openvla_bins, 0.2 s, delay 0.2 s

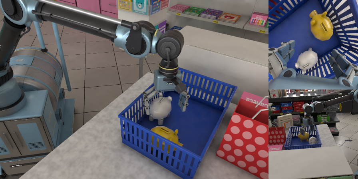R 113 74 768, 0 85 53, -99 8 -12, 120. Camera 1392, 1 -80 -61

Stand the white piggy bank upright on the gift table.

129 109 137 134 111 117 255
